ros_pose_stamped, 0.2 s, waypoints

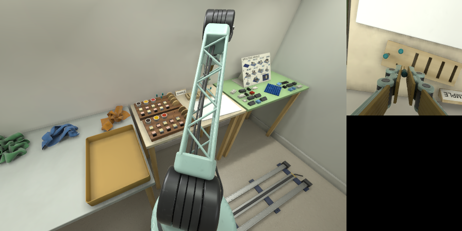R 215 -1010 133, 3 2 -100, 63 77 3, 12. Base. Camera 15 134 738, 31 -68 -67, -91 -41 0
pose: {position: {x: 0.2148, y: -1.0100, z: 0.1329}, orientation: {x: 0.336, y: 0.942, z: 0.012, w: 0.010}}
gripper: {position: 0.0124}
base: {forward: 0.0000, left: 0.0000, turn_left: 0.000}

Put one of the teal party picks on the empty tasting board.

pose: {position: {x: 0.2351, y: -0.9583, z: 0.1356}, orientation: {x: 0.335, y: 0.942, z: 0.014, w: 0.009}}
gripper: {position: 0.0106}
base: {forward: -0.0001, left: 0.0000, turn_left: 0.000}
